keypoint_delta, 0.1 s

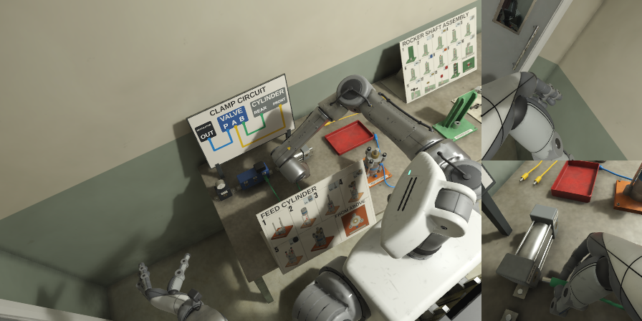R 24 1129 678, -49 83 29, 85 37 37, 1, tips 18 39 122, 19 62 123, 7 49 67, -11 47 59. L -340 759 211, -22 32 92, 97 -1 23, 104, tips 9 10 133, 25 -112 135, 6 -113 135, -11 -113 131. Base. Camera 1990, -14 82 56, 99 17 0

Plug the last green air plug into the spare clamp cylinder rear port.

R499500502503501502496498499t501508497i501491496m500500500r500500501 L500500500499500500499500500 B500500500
